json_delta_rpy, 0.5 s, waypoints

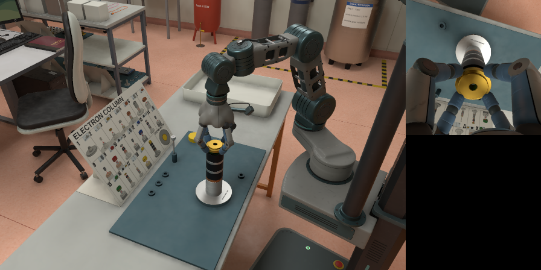R 364 260 238, 0 0 -100, 28 96 0, 51, tips 0 -35 157, 35 0 157, 0 35 157, -35 0 157. Camera -106 949 890, 48 -64 -59, -80 -60 0

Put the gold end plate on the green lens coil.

{"arm": {"position": {"x": 0.2, "y": -0.2, "z": -11.9}, "grip": 0.31, "thumb": {"thumb_x": 0.0, "thumb_y": -1.6, "thumb_z": 0.0}, "index": {"index_x": 0.6, "index_y": 0.0, "index_z": 0.0}, "middle": {"middle_x": 0.0, "middle_y": 0.5, "middle_z": 0.0}, "ring": {"ring_x": -1.5, "ring_y": 0.0, "ring_z": 0.0}}}
